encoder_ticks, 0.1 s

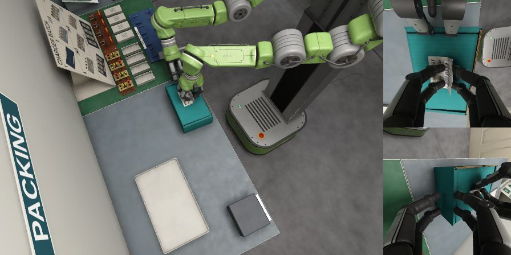R joints 17 12 24 61 81 -123 -51, 565 -180 891, 13 61 -78, 9 78 62, 26, tips 18 -20 147, 18 22 147, -18 21 147, -18 -20 147. L joints -30 20 56 14 30 -103 54, 564 -74 908, 8 -1 -100, -99 13 -9, 6, tips 18 11 145, 18 -11 146, -18 -11 146, -18 11 146. Torso joints 776. Base. Camera 804 392 1886, -17 -32 -93, -87 50 -2
2237,2187,2326,2740,2973,653,1470,26,18,-20,147,18,22,147,-18,21,147,-18,-20,147,1706,2276,2680,2208,2391,881,2667,6,18,11,145,18,-11,146,-18,-11,146,-18,11,146,776,0,0,2048

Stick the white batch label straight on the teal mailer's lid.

2234,2181,2335,2727,2958,666,1461,11,18,-20,147,18,14,146,-18,16,146,-18,-20,147,1716,2362,2599,2195,2437,828,2681,43,18,35,145,18,-29,146,-18,-28,147,-18,35,146,775,0,0,2048
